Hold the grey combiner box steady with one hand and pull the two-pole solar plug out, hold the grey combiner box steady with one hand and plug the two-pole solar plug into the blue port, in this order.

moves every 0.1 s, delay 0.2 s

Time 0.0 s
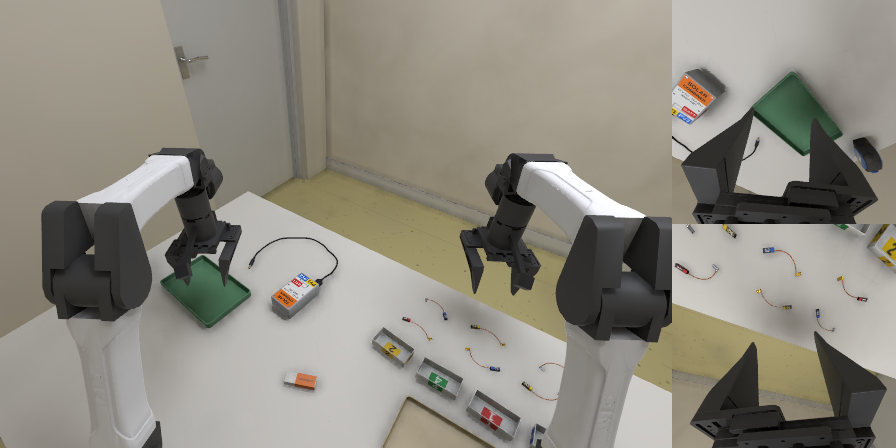C539 R583641364499600498400499504075 L436642369501600499400501504075

hold
L503500500502501499500
L508501501504504499500
L514501501507507497500
L522500501511512496500
L527499502514514494500
L530499503516515494500
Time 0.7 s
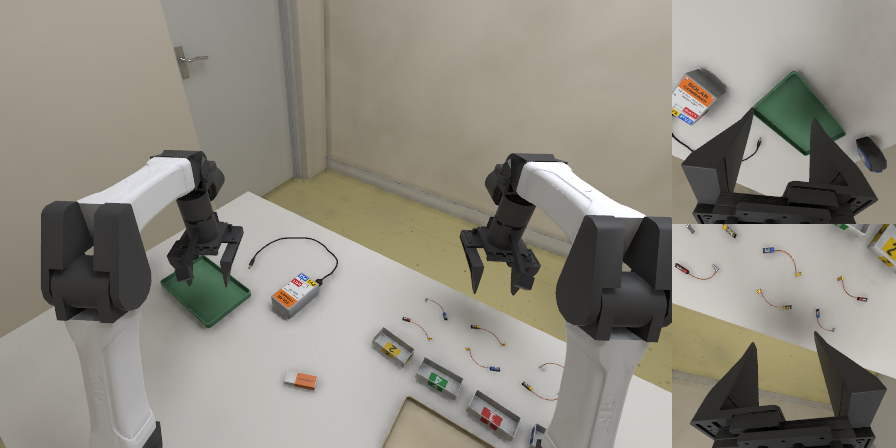C539 R583641364499600498400499504075 L439643370502600503400502508075

L531500503516515494500
L531501503516516494500
L531501503516516494500
L532502503516516493500
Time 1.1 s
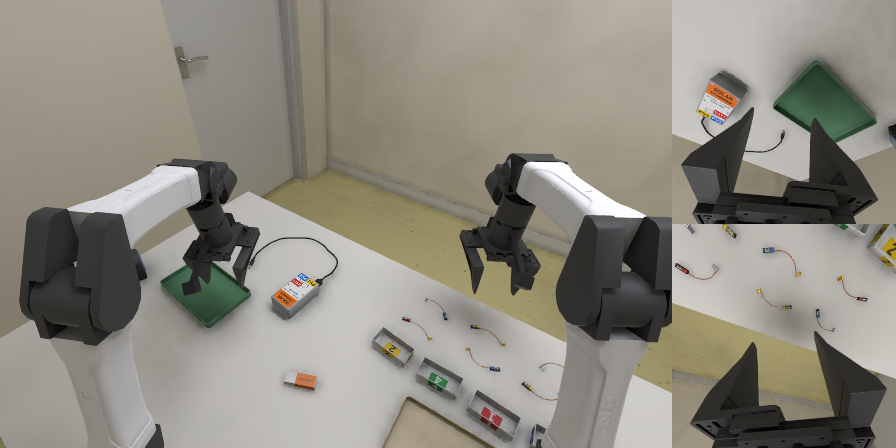C539 R583641364499600498400499504075 L448644371510598520403505526075

L532502503515516493500
L532503503515516494500
L532505503516516494500
L532506502516516494500
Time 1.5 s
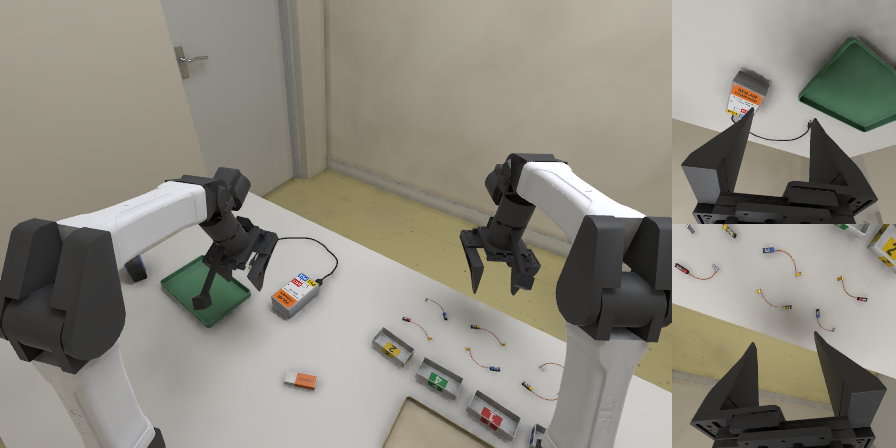C539 R583641364499600498400499504075 L458645373522592533410506543075

L530507501514514494500
L526508501512512495500
L520509501510510496500
L514510500507507497500
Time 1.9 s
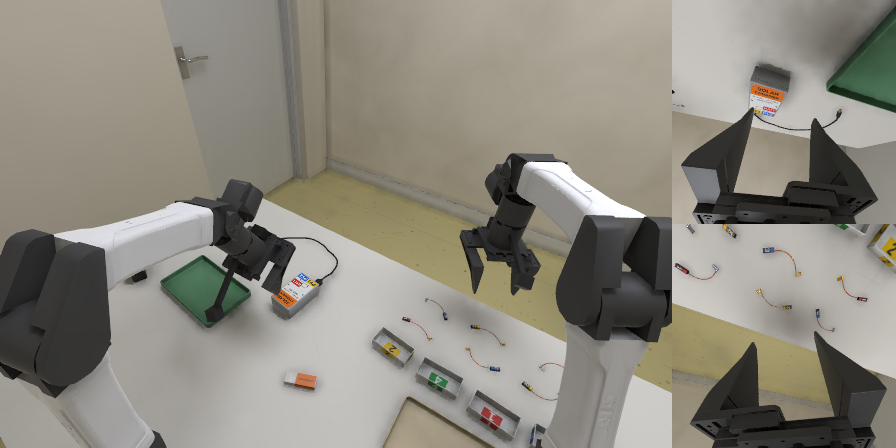C539 R583641364499600498400499504075 L467647374532585543418503557075

L509508499504505498500
hold
L503500499502502499500
hold
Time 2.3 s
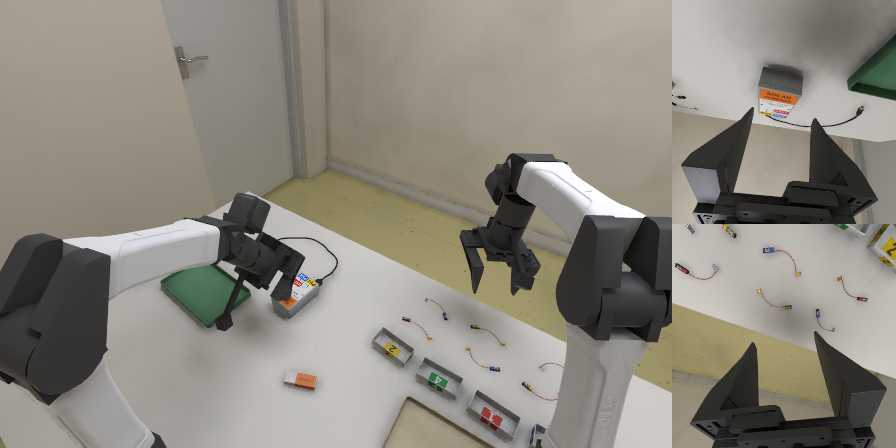C539 R583641364499600498400499504075 L472651374538580546423500563075

hold
hold
R500500500500500500463 L507506502502502498500
R499500500 L511515504503503498500
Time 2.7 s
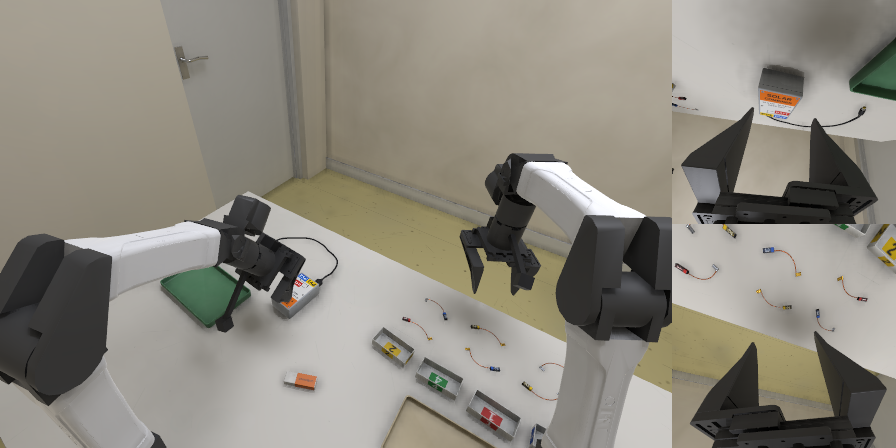C539 R583641364499600498400499504075 L472652374538580547423500564075

R495501501500503501500 L513526505503503498500
R489502503500507503500 L513535504
R479504505500512505500 L510535501500502499500
R471506507500516507500 L506528499
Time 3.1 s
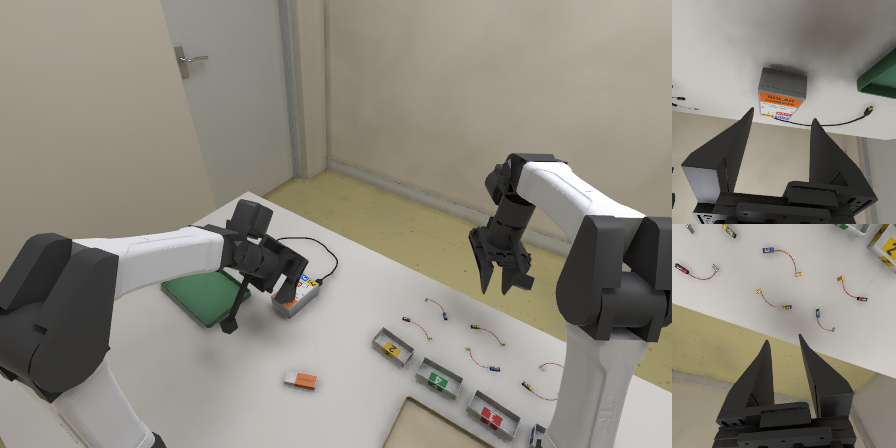C539 R583641364499600498400499505038 L475656376541577549424499565075

R465508509500518508500 L503517498
R464510509499519508500 L502511498499501500460
R463511508498519508500 L501509496498501500460
R463511506496519508500 L500510493497501501460
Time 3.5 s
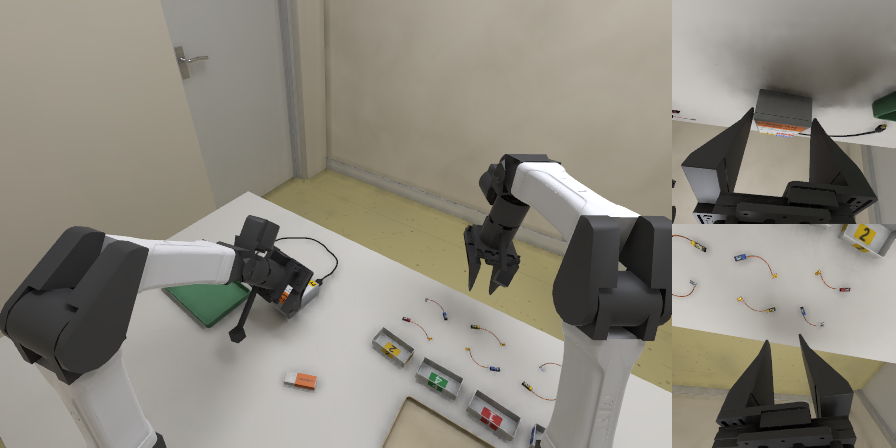C539 R575642366492600500402492521038 L476663377542576549425499566075

R463510506495519509500 L500510493497501501490
R463510506495519509500 L500510494497501501490
R463509506495519509500 L500510493497504501490
R463508505494518509500 L501510492497508501500
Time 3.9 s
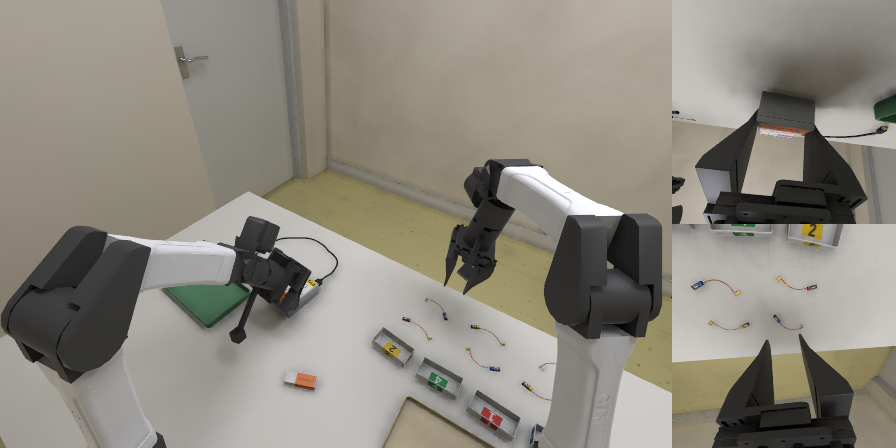C539 R562644369482598501412483545038 L477663377542577549425499566060

R463507505493518509500 L503511490497514501500
R464508504492518509500 L504511488497519502500
R464508503492518508500 L503511487496522502500
R464508503491518508500 L503511487495523502500
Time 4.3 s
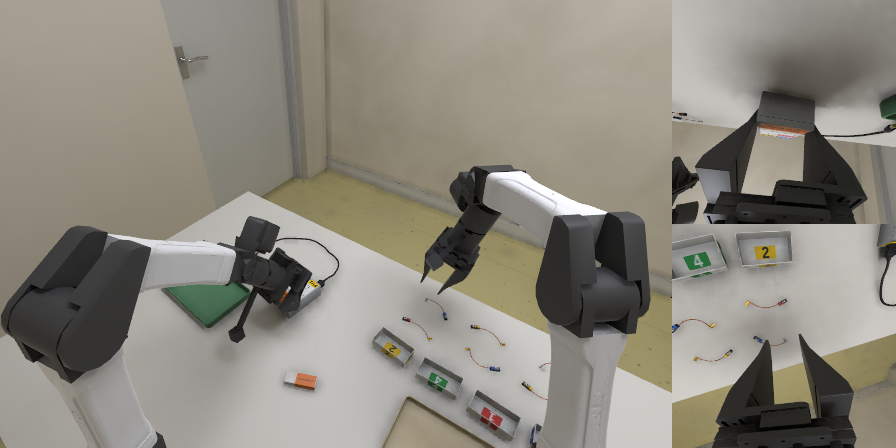C539 R551645371473596501424478561038 L477663377545576547430498571060

R463508503490517508500 L502511487495522503500
R463508503490517508500 L502510487496522503500
R464507502489517508500 L503510487496522503500
R464507501489517508500 L503510487496522503500
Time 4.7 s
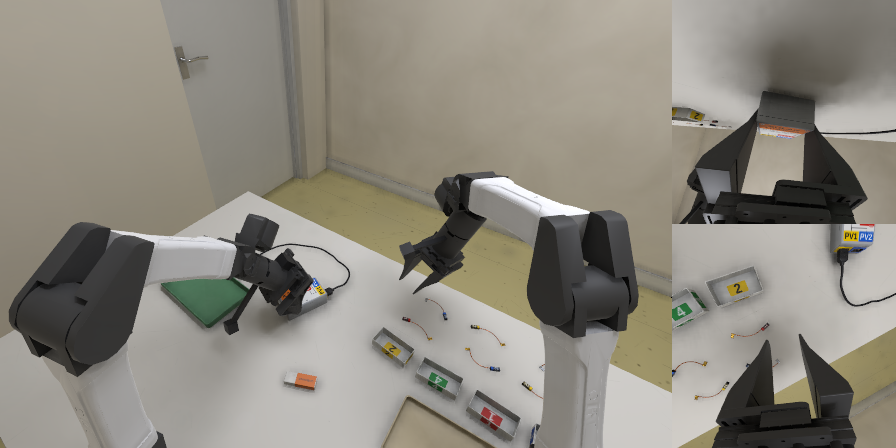C539 R538647372463593499443478579038 L480663375556576533452497588060

R464508500488516508500 L503510489496519502500
R463510499487515508500 L502510490496516502500
R462511498486515508500 L501510490496512502500
R462512497486515507500 L499511491496509503500
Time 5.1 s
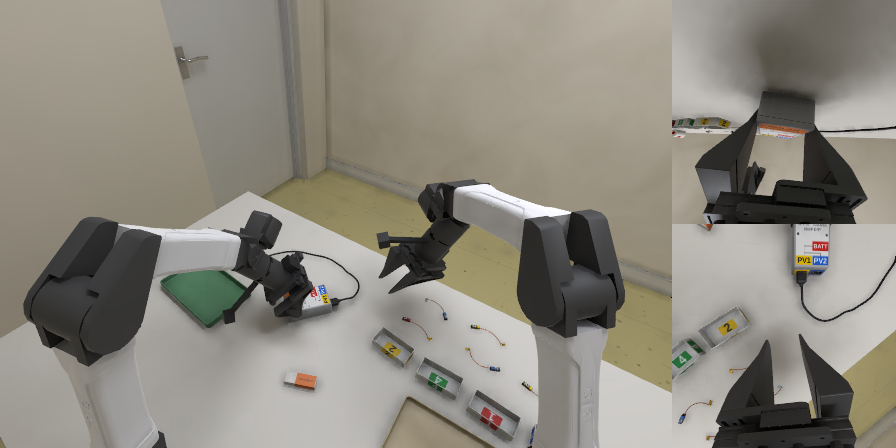C539 R526648373455589497462484591038 L482663373561576520475496597060

R464514495487513506500 L493516489494505505500
R468516495489510505500 L489521486491502507500
R475517494492507503500 L487525481490500509500
R482515494 L484528478489500510500
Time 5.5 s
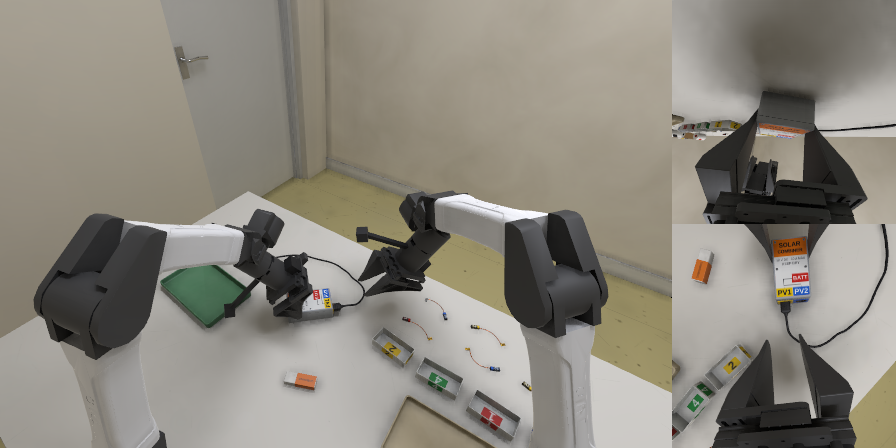C539 R516650373448585493477493597038 L483664373563577514483495598060

R489512495496502501500 L483528479
L484528478
hold
R497505497
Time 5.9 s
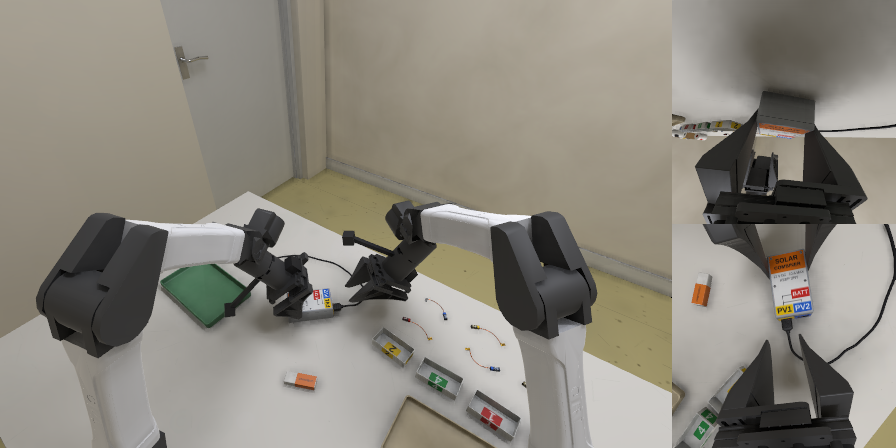C539 R509653372445583492483498599038 L483664372562577514484496599060

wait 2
R493511497 L481530477487498511500
R489518497497501500500 L479532476485498512500
R486524497 L477536472484498514500
R486528497496502500500 L474539468483498515500
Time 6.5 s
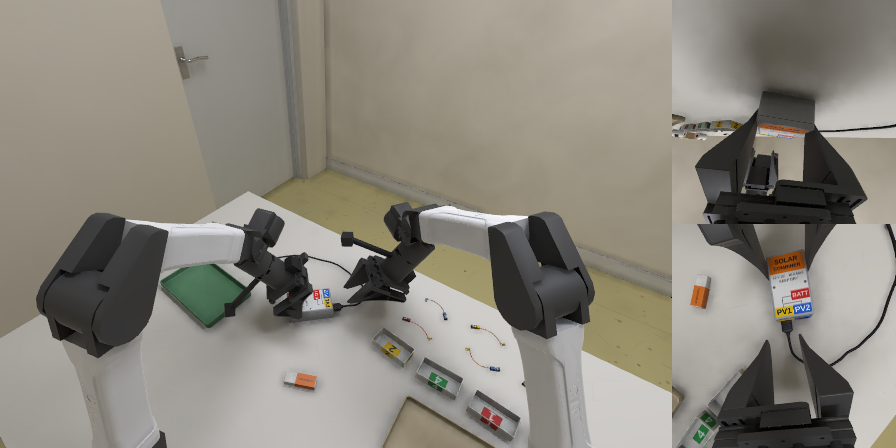C539 R508654372445583492483499599038 L483664372562577514483496598060

R488531498 L473539469
R490531498497502500500 L474539468484498515500
R493527497
R496522497 L473539469
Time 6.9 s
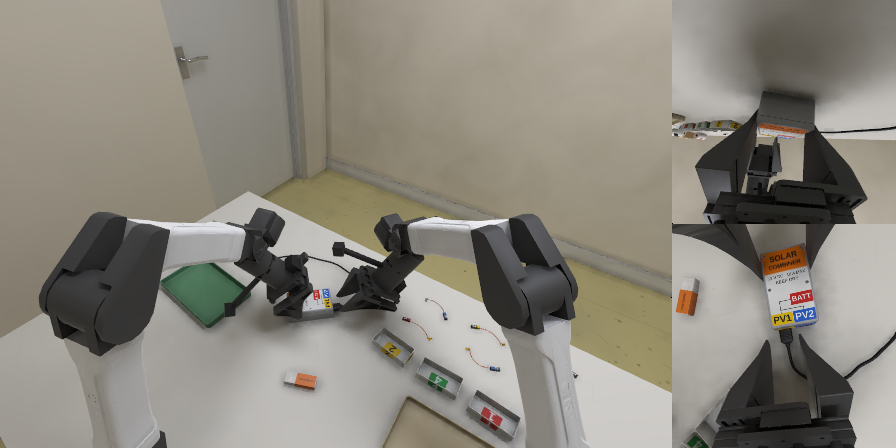C539 R504663372445583491486501599038 L483664372562578512483498599060

R499520497498500498500
R501519496497500497500
hold
hold
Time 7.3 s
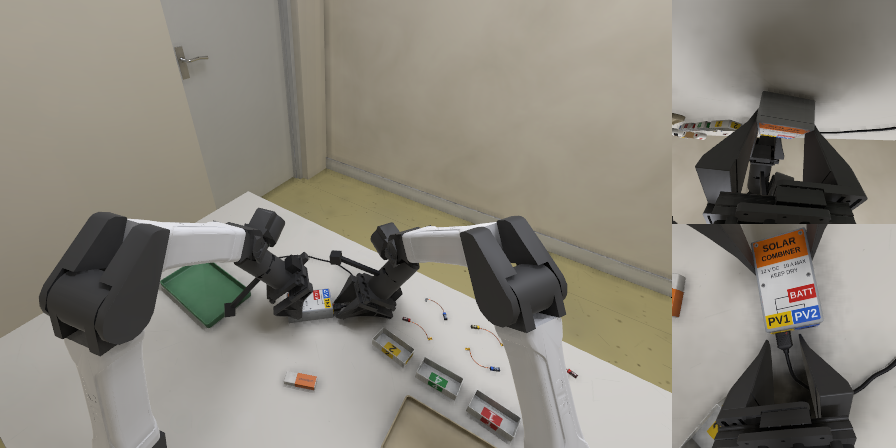C539 R503668372445583491486502599038 L483664372562578512483498598060

hold
hold
hold
R501514499498501497462
R501515500
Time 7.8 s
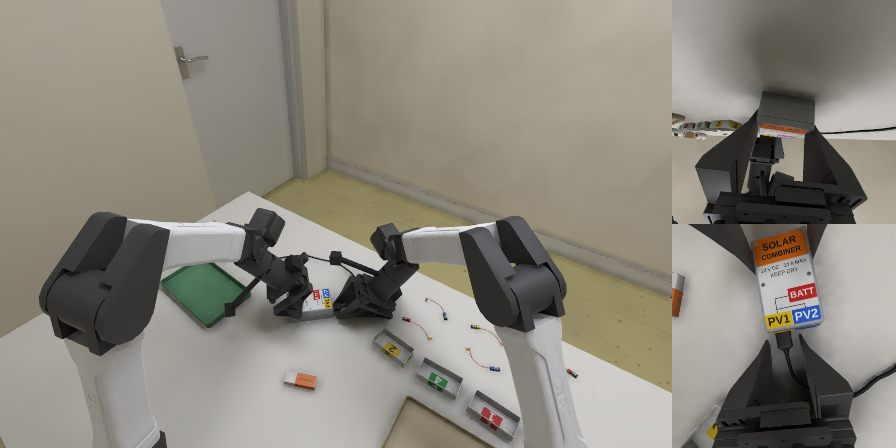C539 R503668372445583491486502599038 L483664372562578512483498598060

R501514500
hold
hold
hold
hold
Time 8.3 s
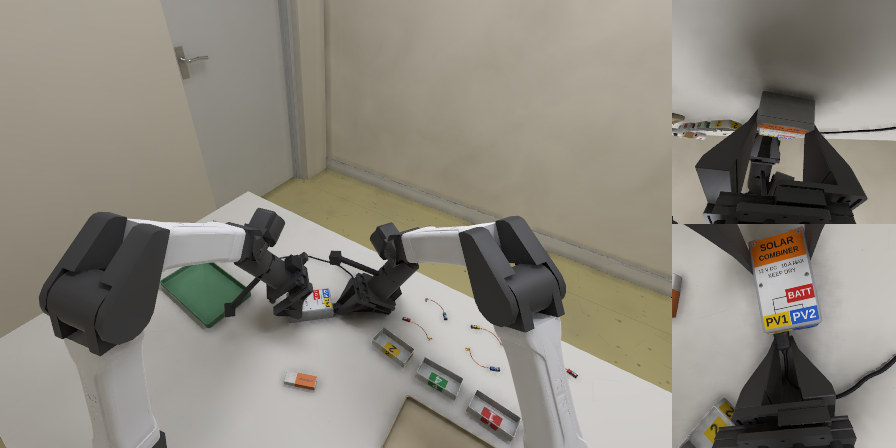C539 R504668373446584492487501599017 L482665372561578512482499598060

R527519506497505490500 L459548457479496522500
R552524513497510482500 L444556444474494529500
R571532514496513475500 L423563428467493538500
R590539516494517469500 L401569413460491547500
R602542517494519465500 L387569404457491553500
R603537516494518466500 L384565403456491555500
R561507509497509483500 L415562419463493542500
R508477498500498503500 L451558438472497527500
R470473482500489511500 L471554448477499519500
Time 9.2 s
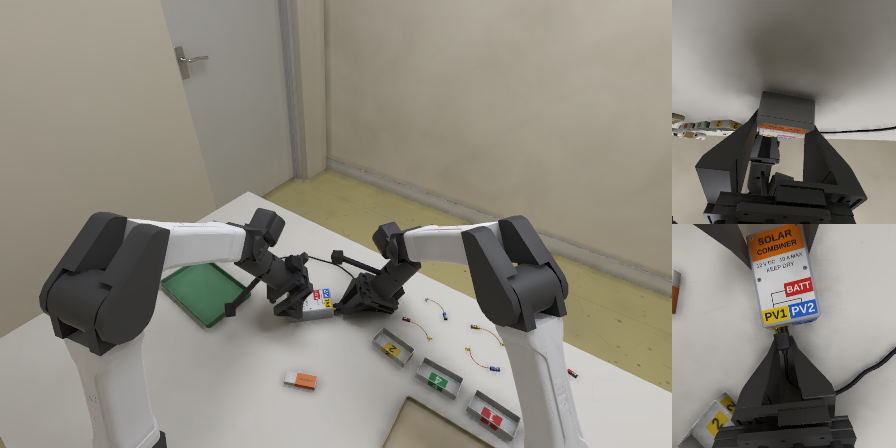C539 R513668376452587495493503600017 L479665371558581512480500598060

R466481481 L475549456480499517500
R483494492 L480541466484499513500
R494503499 L485534474488499510500
R497506501 L488531476489499509500
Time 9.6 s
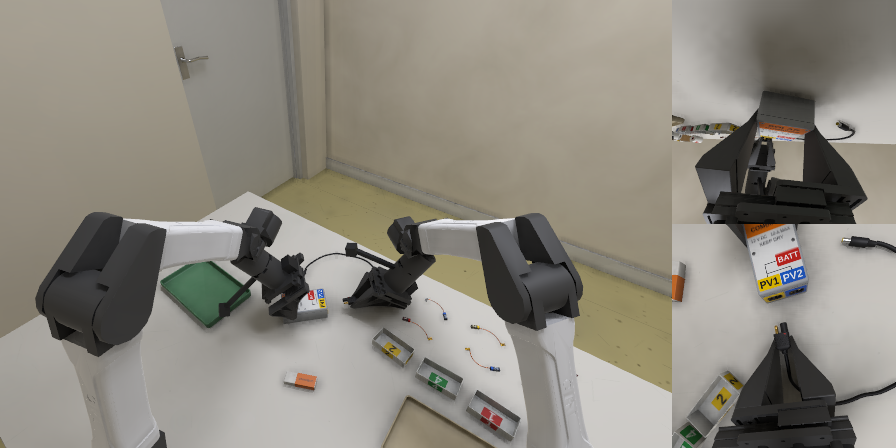C539 R510664373446583490488503599017 L480664371559580512481499598060

R499508500 L489531477
R499509497 L489531477489499509500
R500509496499499500500
hold
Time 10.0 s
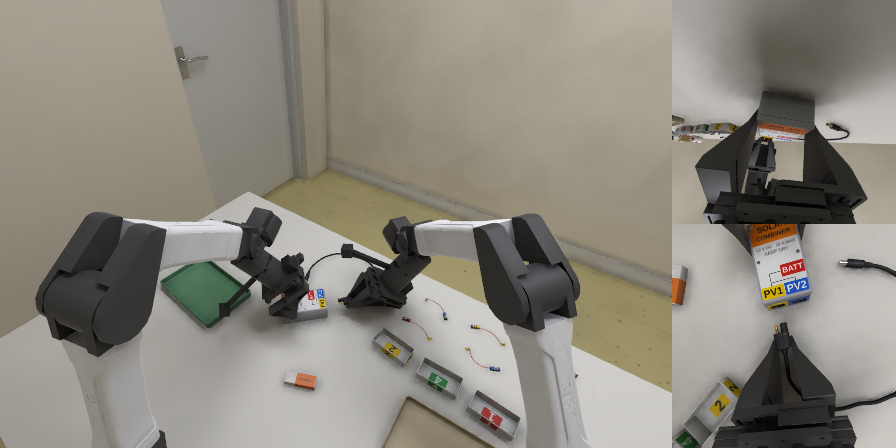C539 R509664374445583493487500599017 L480664372559580512481499598060

hold
hold
R497508501 L488528478490499508500
R493509504499498500500 L488526479
R490508509499498500500 L488525479
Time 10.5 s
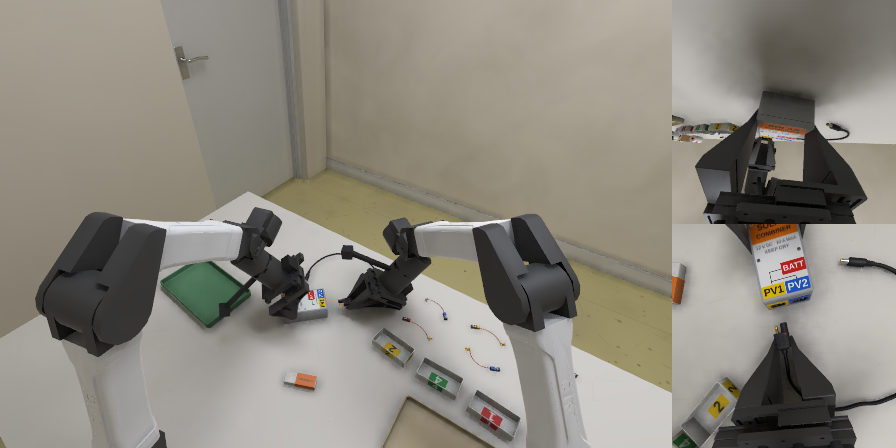C539 R509665374445583492487500599017 L480664372559580513481499598060

R487505512
R485504512500498501500
R485505511499498500500
R488510507498498499500
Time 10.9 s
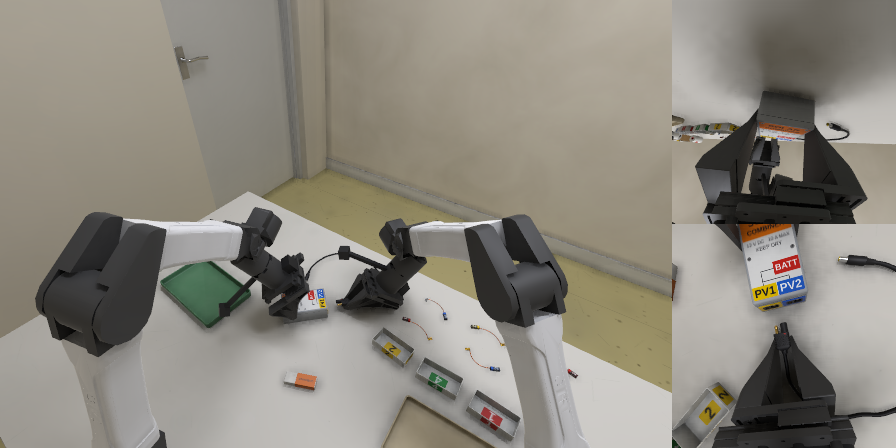C539 R506667376445583491485501599017 L480664372559580513481499598060

R492513504498499498500
R496513501
hold
hold
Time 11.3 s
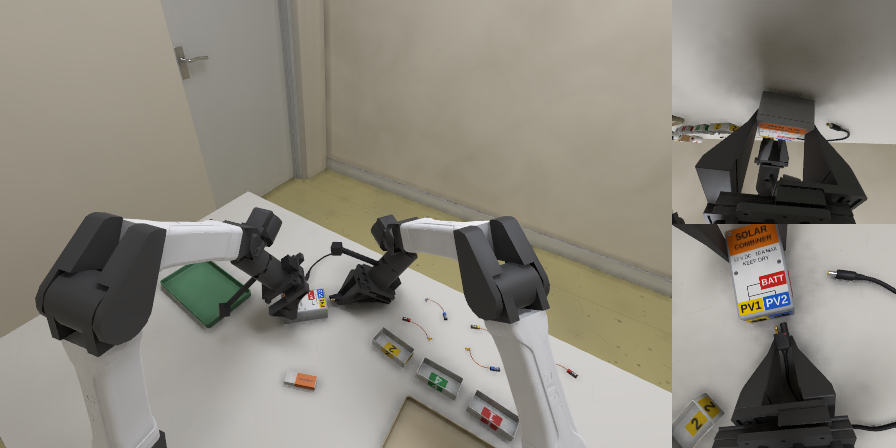C539 R503668379445583490484501599017 L480664372559580513481499598060

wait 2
R493508495498499499500
R487503494499498501500
R485501496500498502500
R487499501502499503500
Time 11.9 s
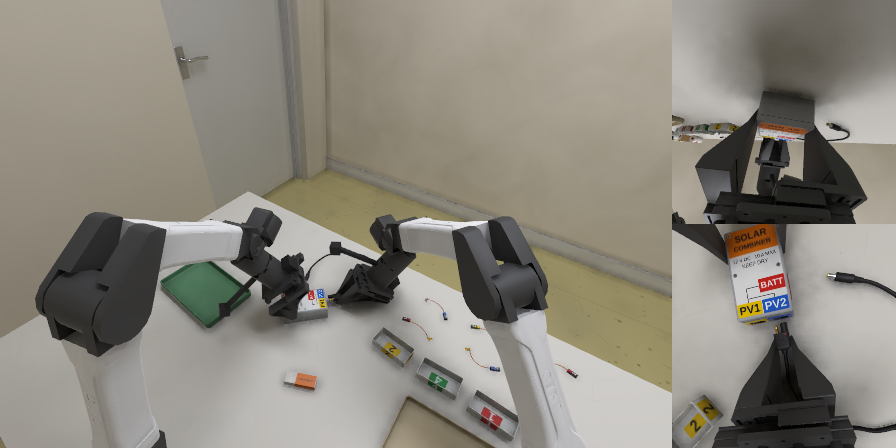C539 R501668378445583490483501599017 L480664372559580513481499598060

R488498506503500504500
R488497511505500504500
R488496511
hold
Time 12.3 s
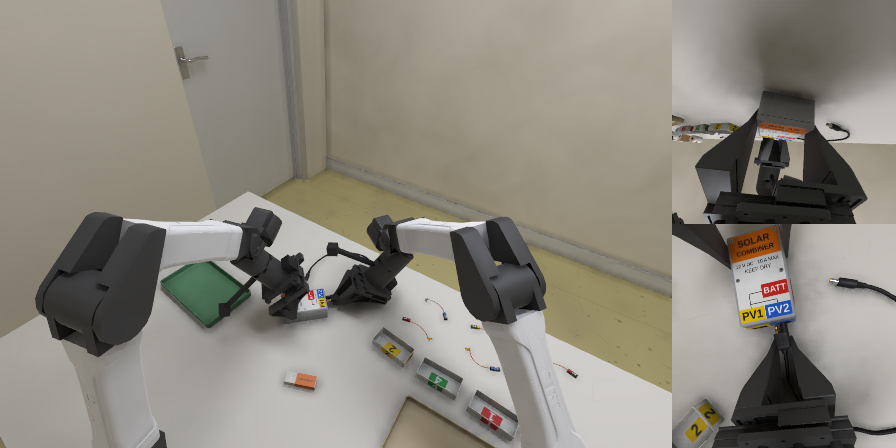C539 R501668379445583490483500599017 L480664372559580513481499598060

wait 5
R476485498502496509500
R462474489501493514500 L490525479491500507500
R449464480501489519500 L501524480492503503500
R438456472502485525500 L513523480493506499500
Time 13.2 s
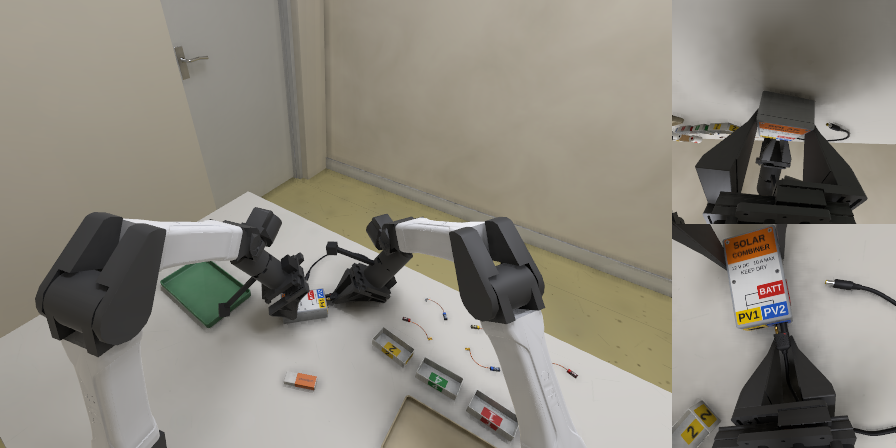C539 R500667380445583491483499599017 L480664372559580513481499598060

R427447465502481530500 L524521481494509495500
R417440457501478534500 L535518482495511491500
R411433450501476537500 L546512484498514487500
R407428444501473540500 L557505486500517482500
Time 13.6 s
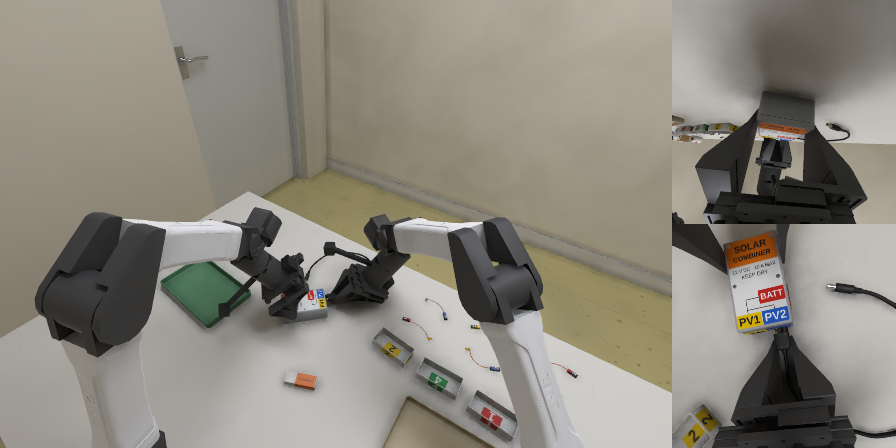C539 R498667379444582491483500599017 L481664372560579512481499598060

R403424439502471543500 L565499488502520479500
R400420435501469545500 L572495489504522476500
R403419435 L573494489504522475500
R405420436 L571495489504522476500
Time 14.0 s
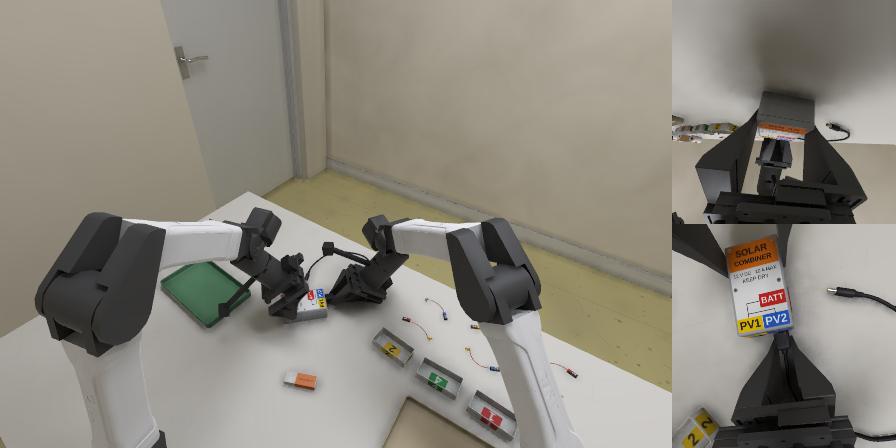C539 R496666378442581490482499598017 L481664372560579512481499598060

R411425442501472541500 L561500487502519480500
R417431448501475538500 L550507485499516484500
R423437454501477535500 L539514483497513488500
R431443460501480531500 L528520481494510493500
R443453470501484526500 L514524479492507499500
R458465481501489519500 L500526478491503504500
R474475491501493513500 L489527477489500508500
R489484500501497507500 L480527476489498511500
R499491504501500503500 L478527476489497512500
R508496506500502500500 L478526477
R517501509500503497500 L478526478489497512500
R523505510499505495500 L479524479
R513502505499502497500 L485520483492498509500
R503498501500500500500 L491515487494499506500
R501497500500500501500 L491515488494499506500
R501497500 L491515487494499506500
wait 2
R501498500500500500521
R500499500
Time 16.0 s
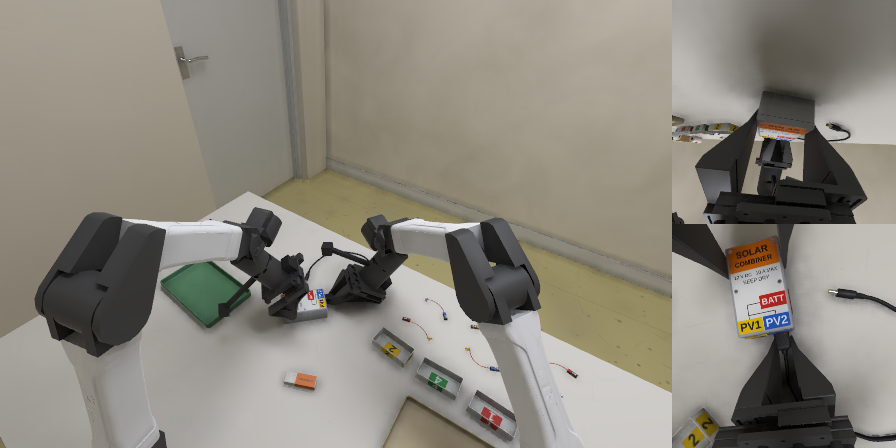C539 R499667379444583491484500599017 L480664372559580513481499598060

hold
R502497501
R506490500
R512480499 L492514488495499505500
R523466495 L495510492497500501500
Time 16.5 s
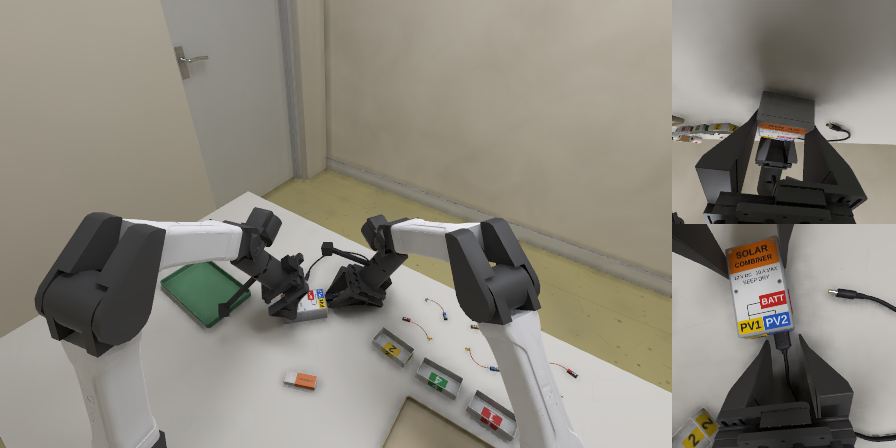C539 R499667379444583491484500599038 L480664372559580513481499598060

R532453490 L499506497500500497500
R540449482 L500506498501497497500
R543454475 L499507499500493498500
R541465471 L496507501499486499500
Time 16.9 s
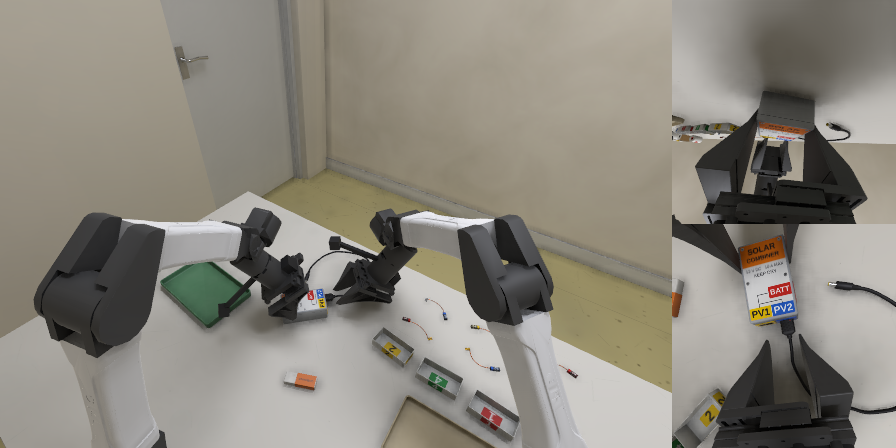C539 R506658378445583490484501599038 L480663372561578514480498598060

R535475473 L494508502499482500500
R526483478 L491508503499479501500
R518487484 L490508502499478502500
R511490489 L490508501498478502500
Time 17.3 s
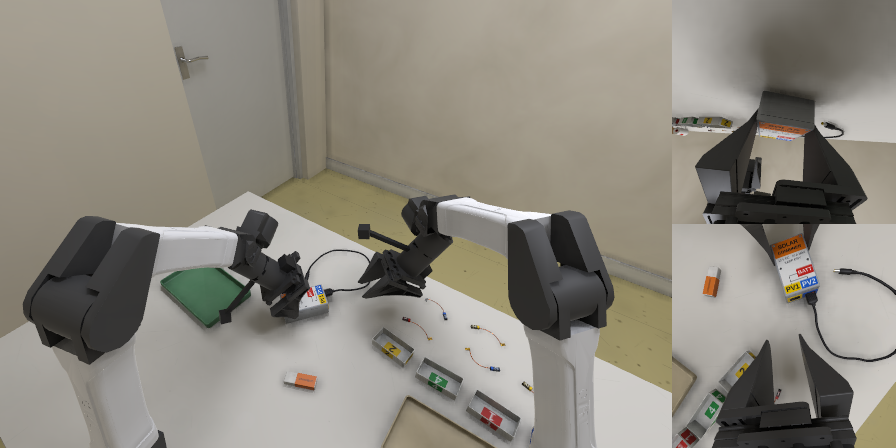C539 R520647370445583491484500599038 L480663373560576524465499594060

L491509501498477502500
L492509501498477502500
L492509500498478502500
L492509498497481502500
